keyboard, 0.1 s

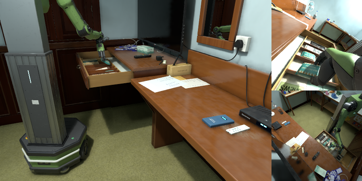R -295 428 1738, 9 100 1, 15 0 -99, 44, tips 15 17 124, 23 73 125, 6 78 125, -10 43 56. Base. Camera 1226, 0 39 92, 100 0 0

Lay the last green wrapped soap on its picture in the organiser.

> x15 B -20 0 1.2
